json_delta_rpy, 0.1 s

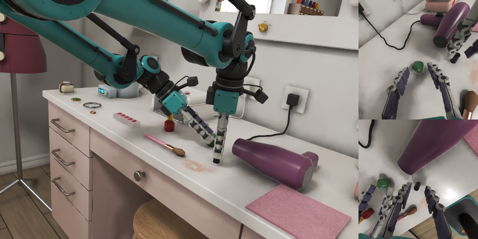R 824 -55 48, 13 9 -99, -82 -55 -16, 38. L 893 43 38, 51 -57 -64, -75 -67 0, 52. Camera 266 -445 319, 68 66 -30, 72 -69 11

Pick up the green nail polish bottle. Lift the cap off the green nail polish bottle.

{"right": {"position": {"x": 0.2, "y": 0.3, "z": -2.4}, "grip": 0.32}, "left": {"position": {"x": 2.4, "y": -3.4, "z": -3.5}}}
